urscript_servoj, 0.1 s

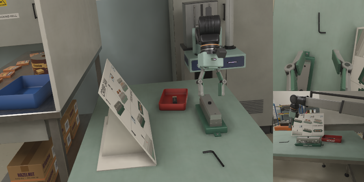R joints 11 102 241 240 0 -79 -23, 1041 -197 182, 38 -7 -92, 18 -97 14, 60. Torso joints 534. Base. Camera 2011 -414 557, -94 -3 -34, 0 100 -9
servoj([0.1981, 1.7720, 0.241, 0.240, 0.0079, -1.3775, -0.4048])
rq_move(97)
set_torso([0.534])
set_base([0.000, 0.000, 0.0000])

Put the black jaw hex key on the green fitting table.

servoj([0.1964, 1.7755, 0.241, 0.240, 0.0003, -1.3818, -0.4026])
set_base([0.000, 0.000, -0.0002])
